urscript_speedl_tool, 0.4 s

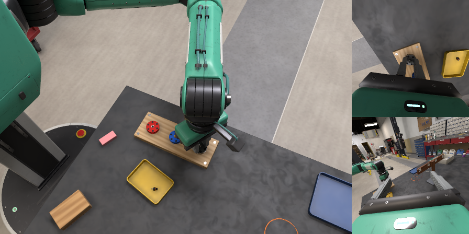R -129 419 -113, 86 10 49, 49 6 -87, 110. L 33 662 298, 0 100 -1, -84 0 -55, 20. Camera 701, -3 87 50, 100 4 0

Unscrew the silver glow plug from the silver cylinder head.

speedl(in_tool([0.000, 0.000, 0.001, 0.00, 0.00, 0.00]), a=5) # right
rq_move(0) # right
speedl(in_tool([-0.001, 0.000, -0.001, 0.01, 0.00, -0.72]), a=5) # left
rq_move(255) # left
